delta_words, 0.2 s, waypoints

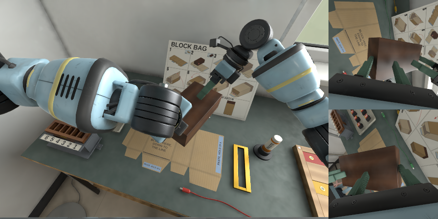R 144 348 390, -47 88 -6, 52 33 79, 80. L 31 351 262, 21 82 53, 64 -52 56, 53. Base. Head 0 49. Camera 563, 0 75 66, 100 0 0

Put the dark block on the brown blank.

R left 6 up 1 near 7 tipnear 1 ccw 1 tipleft 1 close 2 L right 4 up 4 away 5 tipaway 2 tipright 1 close 2 B500505502
